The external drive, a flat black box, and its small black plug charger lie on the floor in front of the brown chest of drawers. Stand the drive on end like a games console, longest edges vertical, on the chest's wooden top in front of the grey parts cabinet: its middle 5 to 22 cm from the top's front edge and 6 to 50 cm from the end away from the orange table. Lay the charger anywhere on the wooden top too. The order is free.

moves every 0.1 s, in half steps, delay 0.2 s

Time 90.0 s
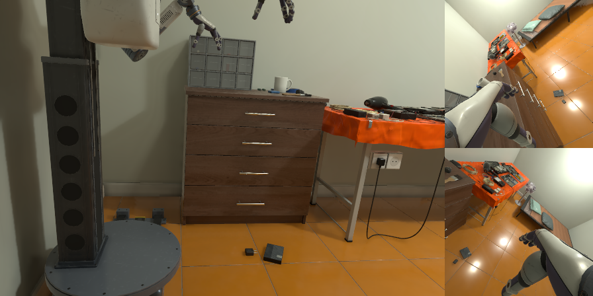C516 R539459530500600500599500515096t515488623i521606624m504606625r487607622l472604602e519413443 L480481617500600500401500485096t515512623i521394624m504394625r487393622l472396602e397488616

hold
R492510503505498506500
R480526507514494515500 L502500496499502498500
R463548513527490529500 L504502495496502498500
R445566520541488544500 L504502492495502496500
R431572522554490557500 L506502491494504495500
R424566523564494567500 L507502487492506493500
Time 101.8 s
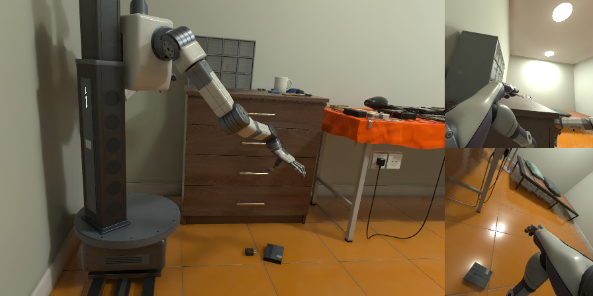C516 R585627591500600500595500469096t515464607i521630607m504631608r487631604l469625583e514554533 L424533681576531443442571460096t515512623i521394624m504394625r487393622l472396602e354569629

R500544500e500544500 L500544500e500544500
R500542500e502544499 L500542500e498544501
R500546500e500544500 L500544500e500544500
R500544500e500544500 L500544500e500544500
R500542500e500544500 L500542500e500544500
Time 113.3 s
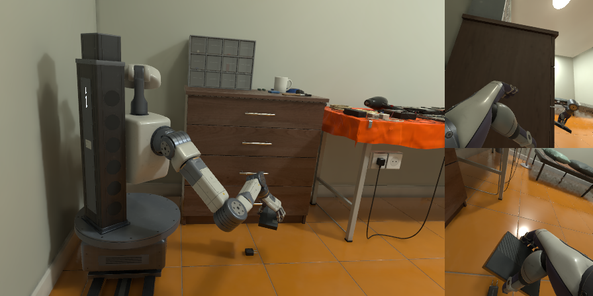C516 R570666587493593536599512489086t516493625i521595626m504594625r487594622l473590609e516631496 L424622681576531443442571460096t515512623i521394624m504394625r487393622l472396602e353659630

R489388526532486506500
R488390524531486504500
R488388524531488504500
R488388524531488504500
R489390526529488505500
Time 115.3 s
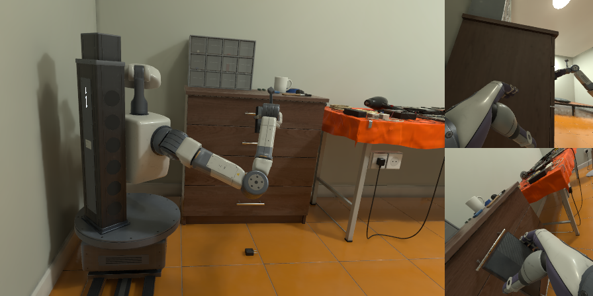C516 R557554615458530586591510541086t515493625i521595626m504594625r487594622l473590609e539607519 L425622681576531443441571460096t515512623i521394624m504394625r487393622l472396602e353659630

R487390530520492503500
R487390530520492503500t500537502i500479500m500485499r500492501l500501500
R487388530520492503500
R485392534520492503500
R481398545520492503500
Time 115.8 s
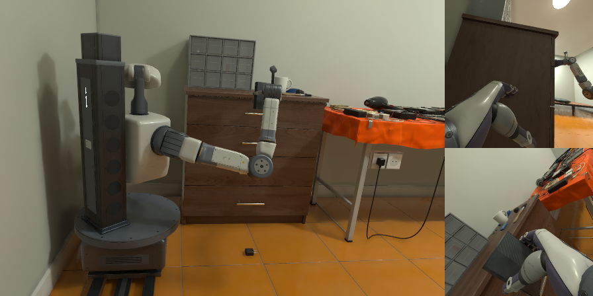C516 R553525623451515586587505549086t515493625i521594626m504594626r487594622l473591608e544594537 L425622681576531443441571460096t515512623i521394624m504394625r487393622l472396602e353659630

R478410560518494504500r501493500l500499500
R474426578515496503500
R469444591511496502500
R465468602508498501500
R464486608
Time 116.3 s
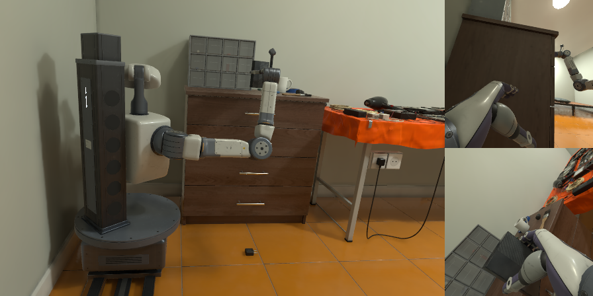C516 R547504639446502584584499554086t515493625i521594626m504594626r487594622l473590609e542581556 L425622681576531443441571460096t515512623i521394624m504394625r487393622l472396602e353659630

R465502612503500500500
R465508609
R467512608
R470518593
R477532575
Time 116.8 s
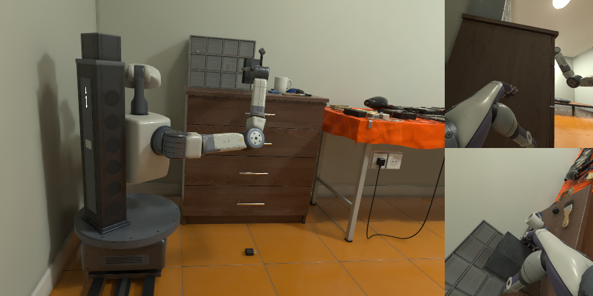C516 R538504670445500584584498555086t515493625i521594626m504594626r487594622l473590609e535577574 L425622681576531443441571460096t515512623i521394624m504394625r487393622l472396602e353659630

R488540550
R495540529
R497528512
hold
hold
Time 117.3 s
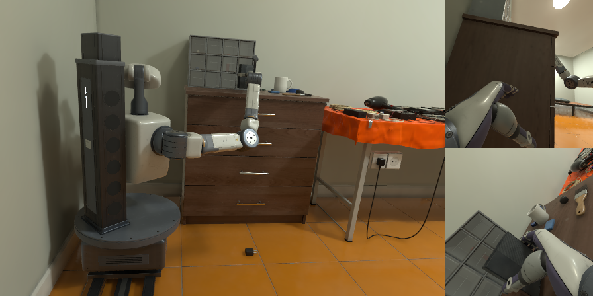C516 R536512680446500584584498554086t515493625i521594626m504594626r487594622l473590609e531582580 L425622681576531443441571460096t515512623i521394624m504394625r487393622l472396602e353659630

Rt500536502l500501500
hold
hold
R500500500499500498500
R500502500495500496500t501536502l500499501
R500504500495500496500
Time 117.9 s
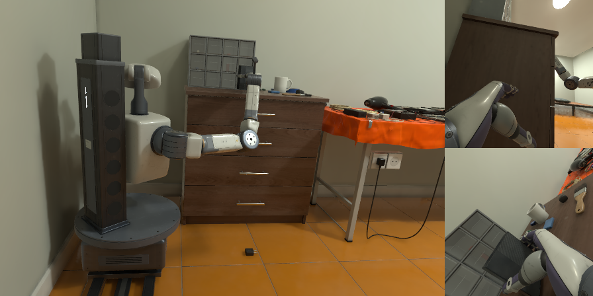C516 R535512680446500584584498554086t515493625i521594626m504594626r487594622l473591608e532582580 L424622681576531443442571460096t515512623i521394624m504394625r487393622l472396602e353659630

R499506498495500496500
R500508500498500497500
R500508500
R500508500
R500508500
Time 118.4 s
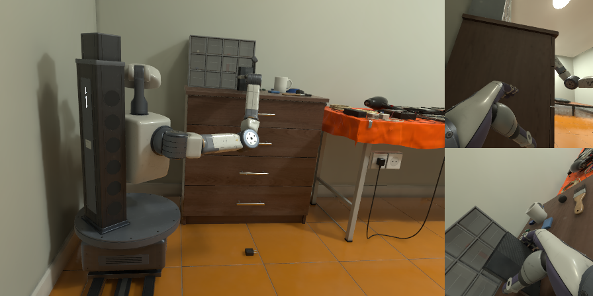C516 R535514680446505584584497555086t515493625i521594626m504594626r487594622l473589609e532582579 L424622681576531443442571460096t515512623i521394624m504394625r487393622l472396602e353659630

R500508500
R500508500
R499508498
R500510500
R501498502
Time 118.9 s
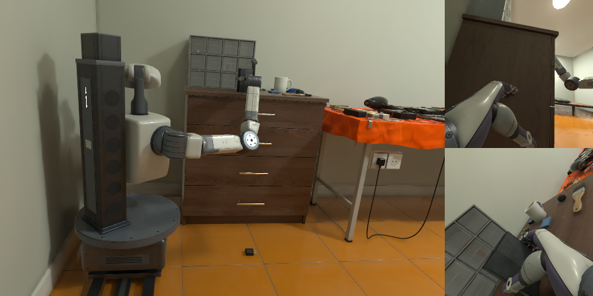C516 R535516680446504584584497554086t516493625i521594626m504594626r488594622l473589609e532584579 L424622681576531443442571460096t515512623i521394624m504394625r487393622l472396602e353659630

hold
hold
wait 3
R499500498t499526503i499484501m500490500r500495500l500501500
Rt500509502i500495501m500496500r500498500l500501500
R500500500t500499499i500501500m500501500r500501500
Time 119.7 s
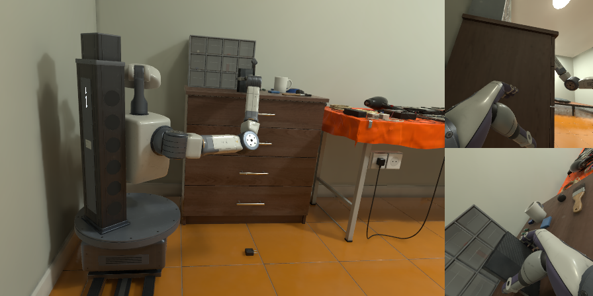C516 R535516680446504584584497555086t516493624i521594626m504594626r487594622l473589609e532584579 L424622681576531443442571460096t515512623i521394624m504394625r487393622l472396602e353659630

Rt500497498i500503500m500503500r500503500l500502499
Rt500496497i500505500m500505500r500505500l500505498
Rt496488494i500514496m500516497r500514498l499517492
Rt499491496m500514497r500513498l498518491
Rt500498500m500509498r500510498l499512493
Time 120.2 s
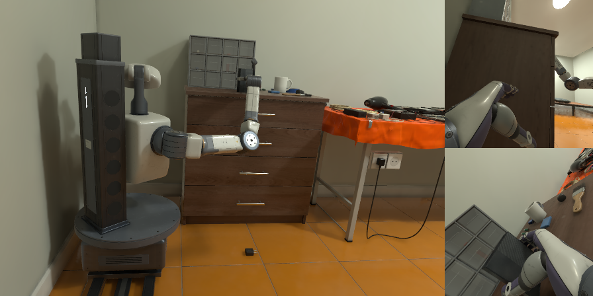C516 R535516680446504584584497554096t514483620i521605624m504606624r487604621l473599605e532584579 L424622681576531443442571460096t515512623i521394624m504394625r487393622l472396602e353659630

Rt501503502
Rl499504498
hold
Rl499504498
hold
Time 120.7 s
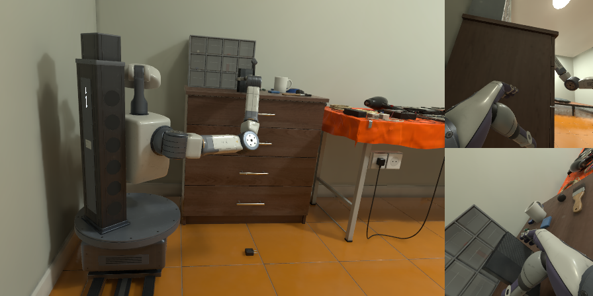C516 R535516680446504584584497554096t515484621i521610622m504611623r487611620l472607601e532584579 L424622681576531443442571460096t515512623i521394624m504394625r487393622l472396602e353659630

hold
R511498484l500502499
R522496466
R537494439l500501499
R543494422
R544494403
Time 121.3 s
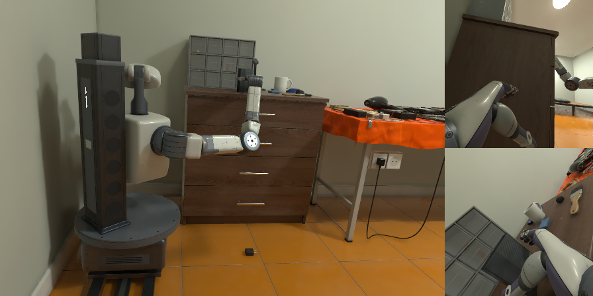C516 R538516675446504584584497554096t515484621i521610622m504611623r487611620l472609599e534585575 L424622681576531443442571460096t515512623i521394624m504394625r487393622l472396602e353659630

R539496392
R535496388
R535500388t500503502i500495503m500494502r500494502l500495504
R534508389498498497500t500510503i500489503m500488502r500488502l500490506
R533520392497496492500t500511503i500488503m500488502r500489502
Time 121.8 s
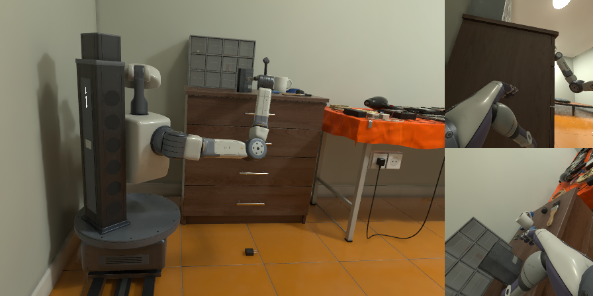C516 R548514649446504584584497554096t515484621i521610622m504611623r487611620l472608599e541589558 L424622681576531443442571460096t515512623i521394624m504394625r487393622l472396602e353659630

R529540400496492488500t500510502i500488501m500488501r500487500l500494503
R525562411494490482500t500504501i500495499m500488500r500488500
R518582428492488476500i500496498m500489500r500488500
R512594446491486472500t500509500i500493499m500495500r500495500
R507604462489484468500t500511500i500497500m500496500r500497500
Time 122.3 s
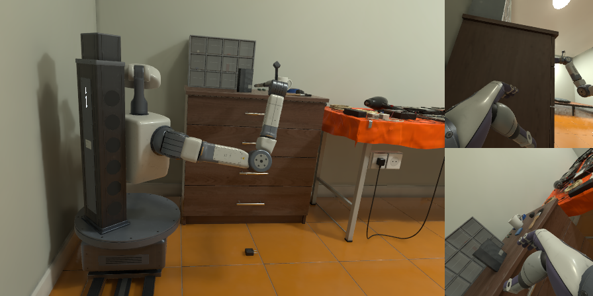C516 R555527622442515580580490559078t515497625i521591626m504589625r487588622l472598606e543598539 L424622681576531443442571460096t515512623i521394624m504394625r487393622l472396602e353659630

R502608473489482468500t500510500i500496500
R500610477489482468500t500501500i500497500m500497500l500509495
R499614478487482467500t501512499i500489499m500494499r500499500l500508496
R500610477487484467500t500502500i500499500m500499500l500498501
R499610478489484468500t501516498i500493499m500497499l501484507
